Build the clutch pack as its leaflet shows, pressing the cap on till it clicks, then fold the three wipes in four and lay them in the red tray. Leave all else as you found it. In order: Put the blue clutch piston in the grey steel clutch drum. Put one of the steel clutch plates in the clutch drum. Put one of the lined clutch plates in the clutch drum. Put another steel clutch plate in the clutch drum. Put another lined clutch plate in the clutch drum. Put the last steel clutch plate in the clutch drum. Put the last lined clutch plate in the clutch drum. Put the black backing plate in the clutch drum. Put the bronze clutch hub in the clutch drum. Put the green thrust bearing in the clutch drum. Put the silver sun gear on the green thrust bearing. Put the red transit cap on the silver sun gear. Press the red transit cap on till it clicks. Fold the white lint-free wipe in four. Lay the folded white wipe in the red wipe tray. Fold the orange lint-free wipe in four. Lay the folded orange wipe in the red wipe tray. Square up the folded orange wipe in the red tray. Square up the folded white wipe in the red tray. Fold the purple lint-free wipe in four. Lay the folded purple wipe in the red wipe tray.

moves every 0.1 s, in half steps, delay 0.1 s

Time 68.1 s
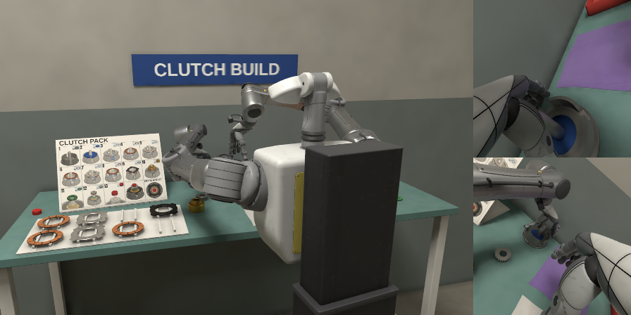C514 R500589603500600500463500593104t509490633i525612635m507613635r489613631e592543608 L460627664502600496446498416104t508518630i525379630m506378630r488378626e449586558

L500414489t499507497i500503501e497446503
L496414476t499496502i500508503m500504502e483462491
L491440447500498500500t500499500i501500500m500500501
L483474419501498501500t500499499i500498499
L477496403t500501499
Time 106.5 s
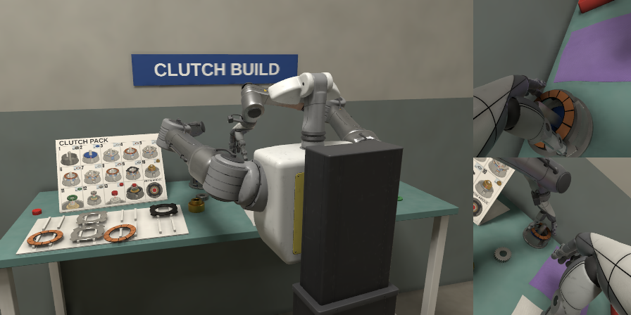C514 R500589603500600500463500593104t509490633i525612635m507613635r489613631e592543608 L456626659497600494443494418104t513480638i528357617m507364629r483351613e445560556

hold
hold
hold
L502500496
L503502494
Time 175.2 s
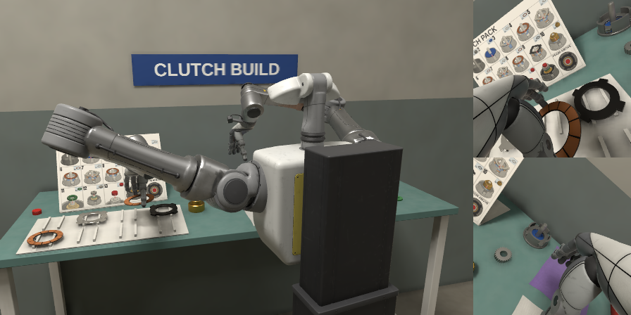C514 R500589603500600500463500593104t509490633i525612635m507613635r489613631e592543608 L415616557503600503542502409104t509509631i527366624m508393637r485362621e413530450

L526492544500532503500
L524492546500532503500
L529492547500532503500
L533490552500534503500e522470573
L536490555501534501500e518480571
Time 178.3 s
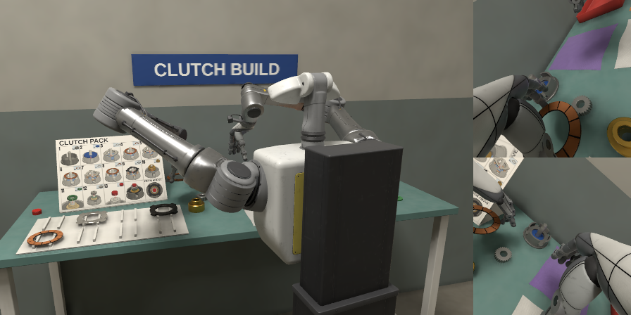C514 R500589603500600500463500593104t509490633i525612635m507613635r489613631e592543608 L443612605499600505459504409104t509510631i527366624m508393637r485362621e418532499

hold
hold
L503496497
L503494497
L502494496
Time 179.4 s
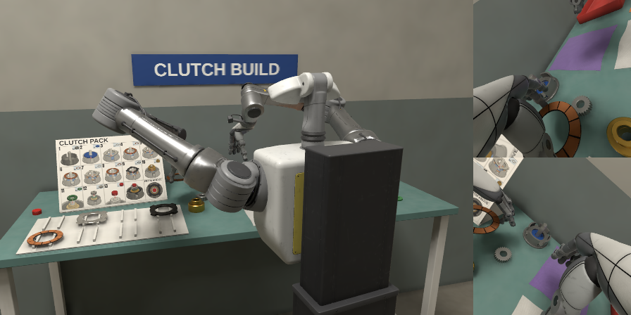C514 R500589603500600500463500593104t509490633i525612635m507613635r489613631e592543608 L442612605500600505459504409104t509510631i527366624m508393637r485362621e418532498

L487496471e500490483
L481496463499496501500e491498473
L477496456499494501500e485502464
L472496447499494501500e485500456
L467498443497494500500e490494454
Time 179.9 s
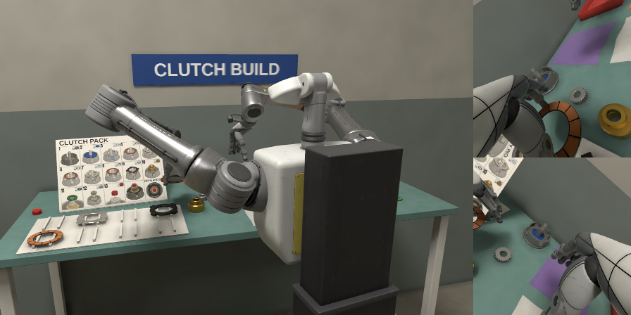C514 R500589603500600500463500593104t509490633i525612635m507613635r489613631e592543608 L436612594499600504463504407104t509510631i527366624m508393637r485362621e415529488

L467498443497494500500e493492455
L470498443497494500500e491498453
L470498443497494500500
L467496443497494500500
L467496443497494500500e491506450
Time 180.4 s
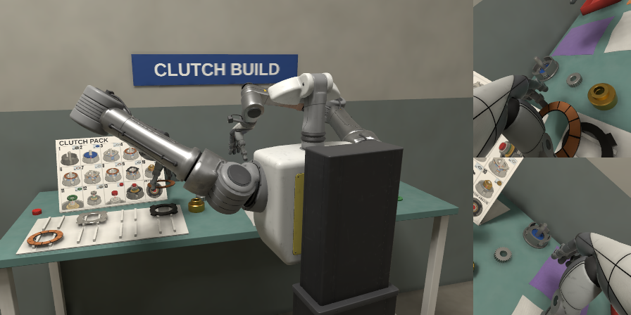C514 R500589603500600500463500593104t509490633i525612635m507613635r489613631e592543608 L426611579500600503468503405104t509510631i527366624m508393637r485362621e412530472

L467498443497494500500e494504450
L469498441496494501500
L470498443496494501500
L472496447499494501500
L473498451499494501500
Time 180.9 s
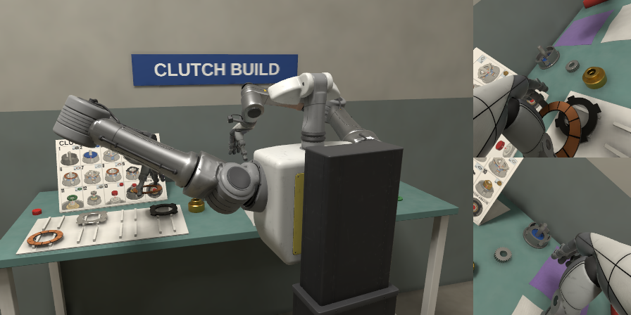C514 R500589603500600500463500593104t509490633i525612635m507613635r489613631e592543608 L417612564500600501474501404104t509510631i527366624m508393637r485362621e409535456

L478498460497496500500
L484496469497496500500
L491496479
L496496487
L500496494
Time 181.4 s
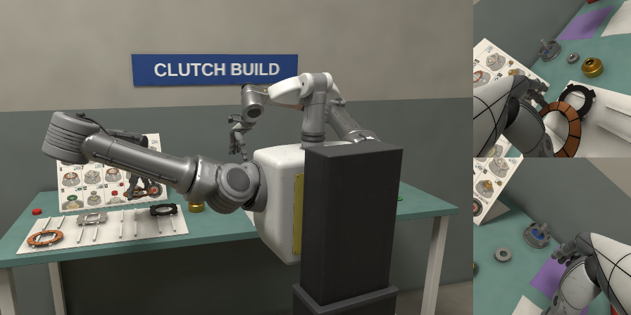C514 R500589603500600500463500593104t509490633i525612635m507613635r489613631e592543608 L412612557500600500476500403104t509510631i527366624m508393637r485362621e408541447

hold
hold
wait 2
L502496496
L497494494500498500500
L490490490
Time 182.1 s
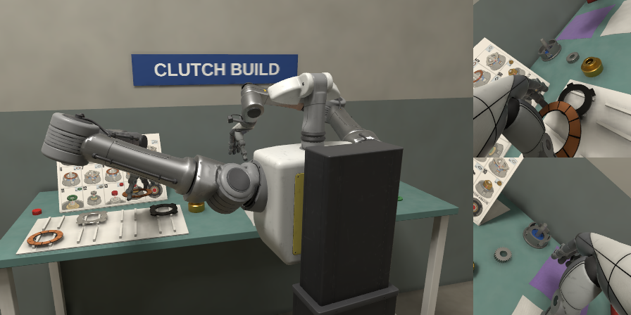C514 R500589603500600500463500593104t509490633i525612635m507613635r489613631e592543608 L412611557500600500477500403104t509510631i527366624m508393637r485362621e408541447

L485486487500496500500
L479486484500494500500
L476486481500494500500
L476486481500494500500
L478486483499494501500e495520486
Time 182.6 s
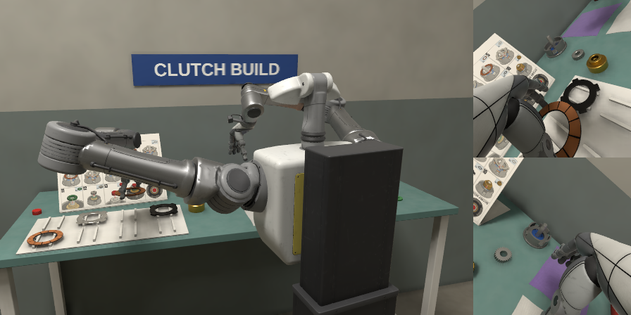C514 R500589603500600500463500593104t509490633i525612635m507613635r489613631e592543608 L406609553500600500481500402104t509510631i527366624m508393637r485362621e408545442

L482490484499494501500e492532486
L483492488e490536490
L490500493500498500500e490534496
L496502498e490532501
L504502504e486544511
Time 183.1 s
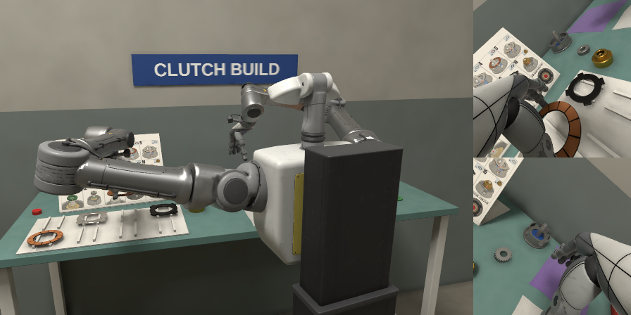C514 R500589603500600500463500593104t509490633i525612635m507613635r489613631e592543608 L401608551500600500485500401104t509510631i527366624m508393637r485362621e405557439

L511504512500504500500e483558517
L518506522500506500500e478574532
L525508532500508500500e478576543
L534506539501510501500e480570552
L541502543501514501500e483562560
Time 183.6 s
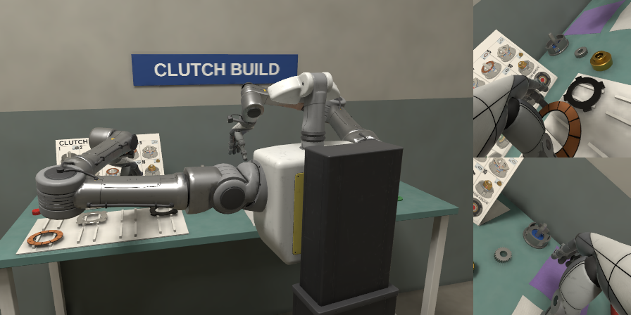C514 R500589603500600500463500593104t509490633i525612635m507613635r489613631e592543608 L406611558500600500479500402104t509510631i527366624m508393637r485362621e400574447

L546498548501514501500e486554569
L546494548500514500500
L546492542501514499500
L542490538501512499500
L537490531503510500500
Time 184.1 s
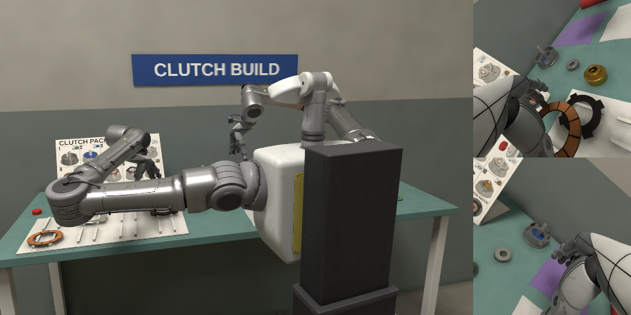C514 R500589603500600500463500593104t509490633i525612635m507613635r489613631e592543608 L416610569500600500467500405104t509510631i527366624m508393637r485362621e397583460

L531490523503508500500
L521492513500506500500
L511494506500504500500
hold
hold
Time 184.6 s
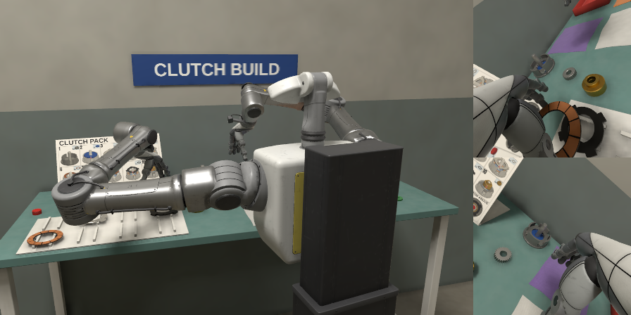C514 R500589603500600500463500593104t509490633i525612635m507613635r489613631e592543608 L422609574500600500462500408104t509510631i527366624m508393637r485362621e397586469

L506498503
L511498512
L519498523500502500500
L526496533503504500500
L534498545504506502500
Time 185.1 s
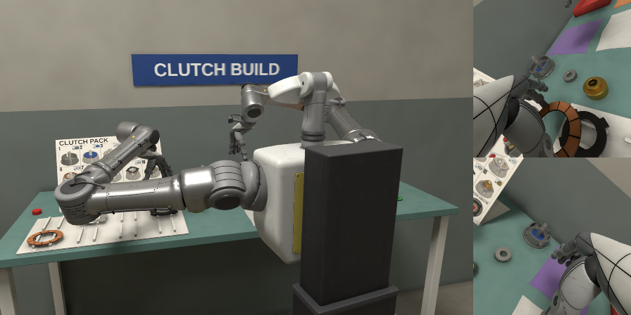C514 R500589603500600500463500593104t509490633i525612635m507613635r489613631e592543608 L425609578500600500461500408104t509510631i527366624m508393637r485362621e397588475

L543498553504508502500
L548500562503508500500
L552500569503508500500
L552500572504508502500
L551498573506508500500
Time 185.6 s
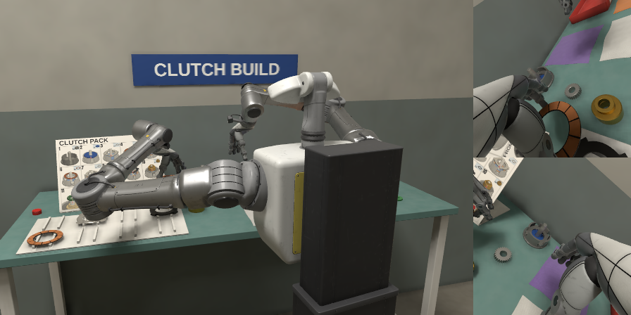C514 R500589603500600500463500593104t509490633i525612635m507613635r489613631e592543608 L435610594500600502454502411104t509510631i527366624m508393637r485362621e400592491

L549498575506508500500
L546498577504506502500
L541498577504506502500
L538498580
L533498581503502500500
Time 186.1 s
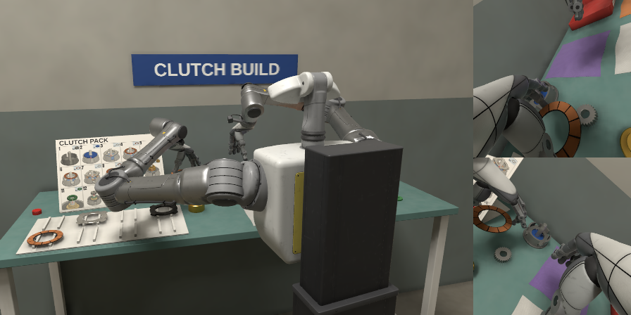C514 R500589603500600500463500593104t509490633i525612635m507613635r489613631e592543608 L447610615500600505449504414104t509510631i527366624m508393637r485362621e407595513

L529496583504502502500
L526496583
L525496584
L524496585
L524496585
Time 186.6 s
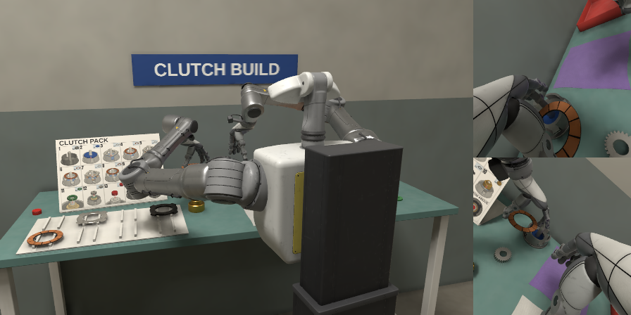C514 R500589603500600500463500593104t509490633i525612635m507613635r489613631e592543608 L454610637500600505448504415104t509510631i527366624m508393637r485362621e420592533

L524496585
L522498584
L521506580
L520520570
L513542543
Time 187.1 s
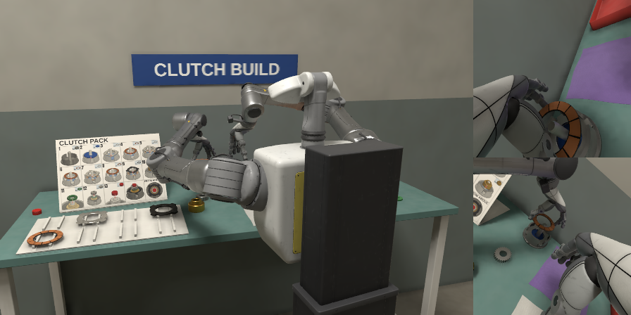C514 R500589603500600500463500593104t509490633i525612635m507613635r489613631e592543608 L460611660500600505447504415104t509510631i527366624m508393637r485362621e438585551

L504560516
L497562500
L496548496
L500528494
L502510496
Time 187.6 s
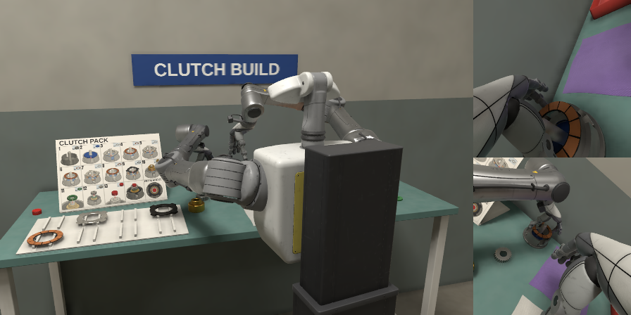C514 R500589603500600500463500593104t509490633i525612635m507613635r489613631e592543608 L461625664500600506448505415104t509510631i527366624m508393637r485362621e444591554

L502504496
L500504497
L500502497
hold
hold
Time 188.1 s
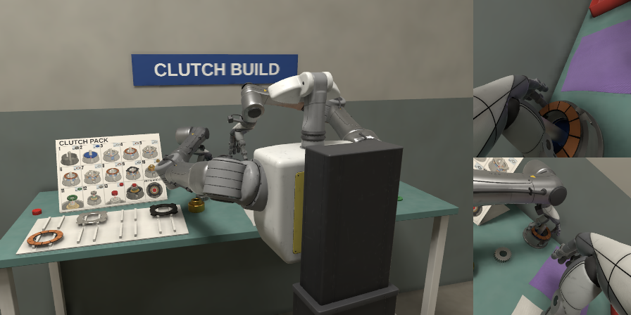C514 R500589603500600500463500593104t509490633i525612635m507613635r489613631e592543608 L461627664500600506448505415104t509510631i527366624m508393637r485362621e444591554

hold
hold
hold
L502498496
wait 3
L500498497
hold
L500498497
L500500497
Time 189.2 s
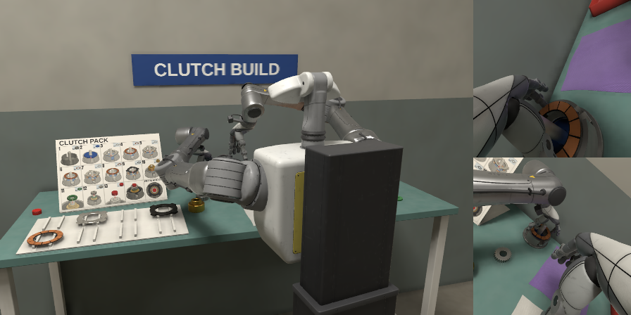C514 R500589603500600500463500593104t509490633i525612635m507613635r489613631e592543608 L460627664500600506448505415104t509510631i527366624m508393637r485362621e444592554

hold
L502502496
L502504496
L502506496
L503504497
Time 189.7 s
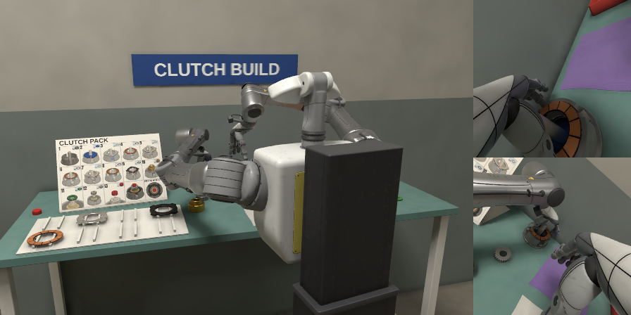C514 R500589603500600500463500593104t509490633i525612635m507613635r489613631e592543608 L460629664500600506448505415104t509510631i527366624m508393637r485362621e444593554

L503504497
L501506499
L500508497
L502504496
hold
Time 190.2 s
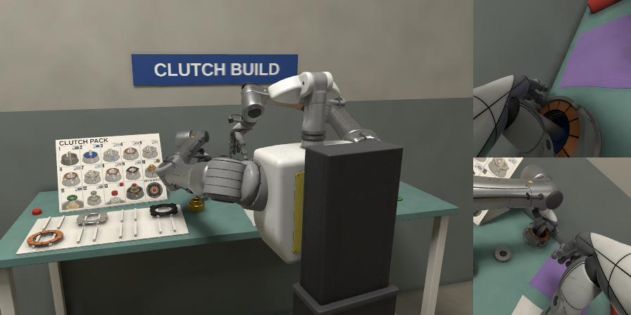C514 R500589603500600500463500593104t509490633i525612635m507613635r489613631e592543608 L460631664500600506448505415104t509510631i527366624m508393637r485362621e444594554

hold
Lt501493502m500510500
Lt500498501m500503500
Lt500500499m500499500
Lt500500499i500499499r500499499
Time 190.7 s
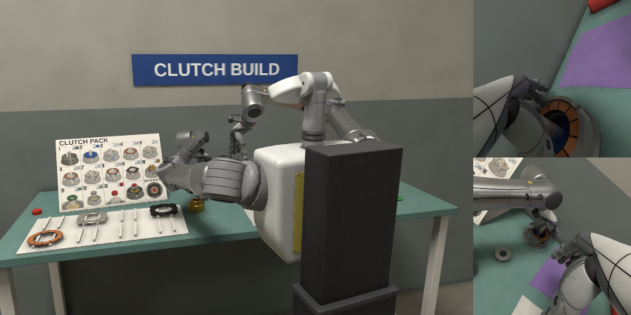C514 R500589603500600500463500593104t509490633i525612635m507613635r489613631e592543608 L460631664500600506448505415104t509511631i527366624m508392637r485362621e444594554

Lt500501500i500498499m500499500
Lt500501500i500498498m500499500r500498498
Lt499508498i499502500m499491496r502503500
Lt498514495i499503499m499487492r502502499
Lt498513495i499504501m499487492r502504501
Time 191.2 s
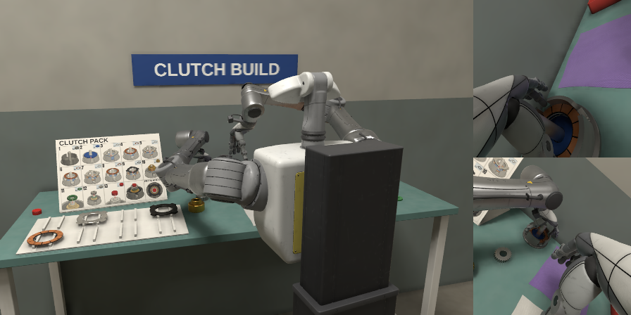C514 R500589603500600500463500593104t509490633i525612635m507613635r489613631e592543608 L460631664500600506448505415104t508518629i526367623m507384633r487364620e444594554

Li499504502m499489493r502506501
Lt500502499i499504502r501507502
Li499503502
Lr500502501
Li500501501
hold
Lr500501500
hold
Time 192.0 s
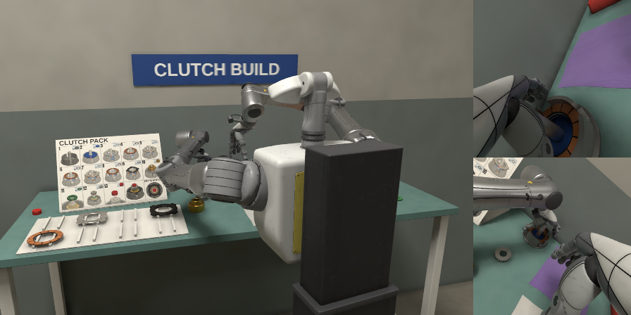C514 R500589603500600500463500593104t509490633i525612635m507613635r489613631e592543608 L460631664500600506448505415104t507525626i525372626m507373626r488372622e444594554

hold
L503492500
L504484502
L506468503
L506452503
L506432500
L502422493
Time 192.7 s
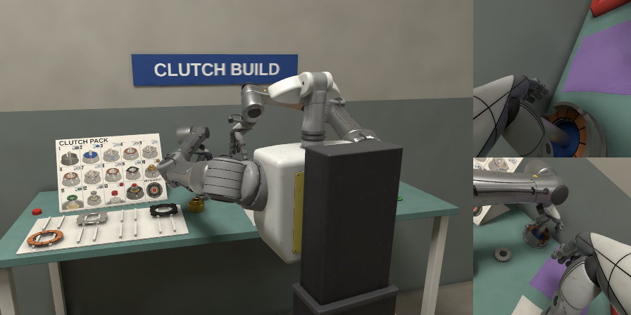C514 R500589603500600500463500593104t509490633i525612635m507613635r489613631e592543608 L461623665500600506448505415104t507525626i525372626m507373626r488372622e446588556

L495424472499500499500e478462494
L488438447
L481464422497498500500
L479488412
L486500439496500498500
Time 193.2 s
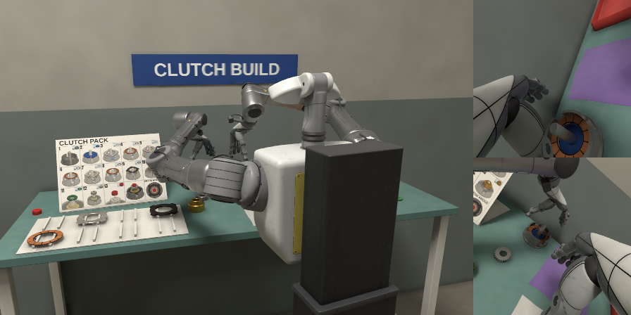C514 R500589603500600500463500593104t509490633i525612635m507613635r489613631e592543608 L459608656499600506448505414104t507525626i525372626m507373626r488372622e435585549

hold
L503500497
hold
L500498492t500498501i500503502m500502502r500501501
L491498456t501495502i500506504m500505504r500504504
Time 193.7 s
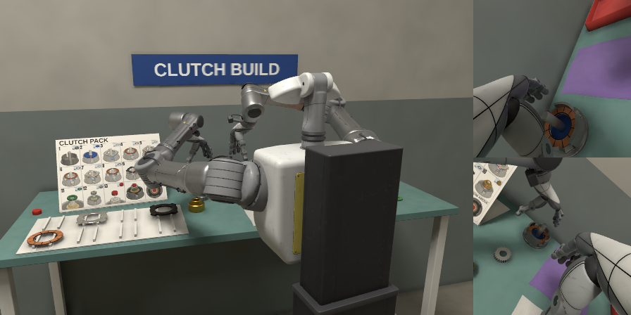C514 R500589603500600500463500593104t509490633i525612635m507613635r489613631e592543608 L457609649500600504448503414104t507525626i525372626m507373626r488372622e429588544

L481498419497500500500i500506504r500508506
L475498402t501496501i500506504m500506504r500505504
L474500400496498498500t500497501i500505503m500506503r500506503
L473502402
L467502404494500500500t500497501m500502501
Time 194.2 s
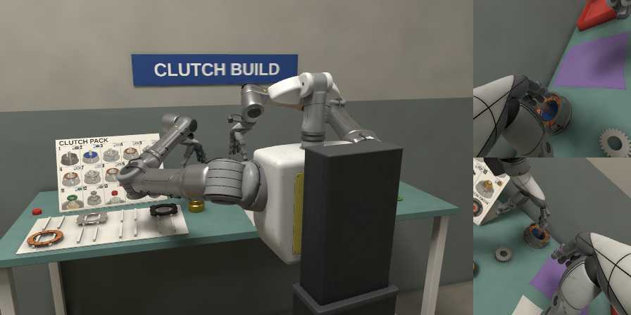C514 R500589603500600500463500593104t509490633i525612635m507613635r489613631e592543608 L451609627500600503450502414104t508519628i525381631m506381632r488380628e414593525

L460502409t500499500
L453502410t500498501
L445502414t500497501i500502501m500501500
L441502418t500489503i500507502m500504501
L438502421499500499500t500499501i500499500m500500501
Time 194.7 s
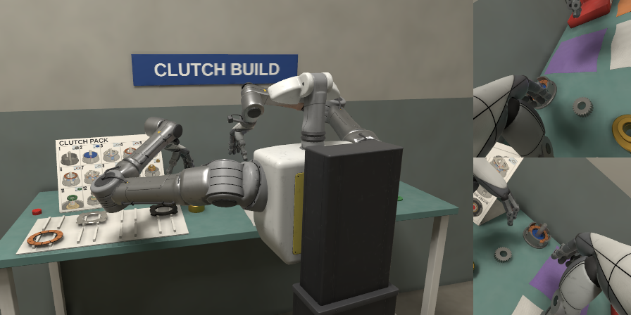C514 R500589603500600500463500593104t509490633i525612635m507613635r489613631e592543608 L438610604500600502449501414104t508515630i525383632m506383632r488382628e403594502

L434504422t499495502i500503501m500501501
L430504426499500499500t499505499i500496498m500498499
L428506430i500498499m500499499
L424506435
L421506437500500500500
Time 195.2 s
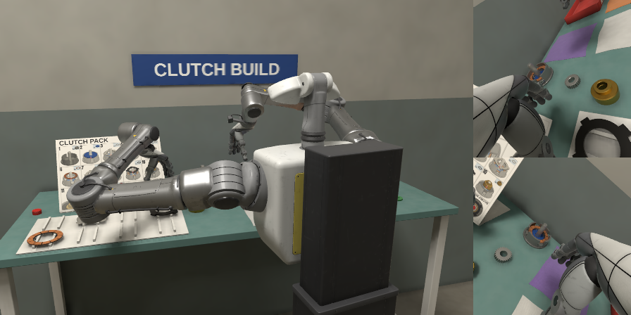C514 R500589603500600500463500593104t509490633i525612635m507613635r489613631e592543608 L422611586501600502450502414104t508514631i525384632m506383633r488382628e398591484

L418508443
L416510447500500500500
L415510454
L412510457500500500500
L410512458e500494483
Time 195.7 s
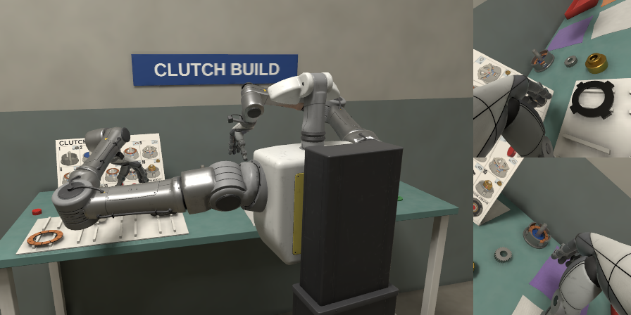C514 R500589603500600500463500593104t509490633i525612635m507613635r489613631e592543608 L399614572502600503449503414104t508515630i525382632m506382632r488382628e397588468

L410512458e500492489
L413512458
L416514461500500500500
L429530466
L447544476
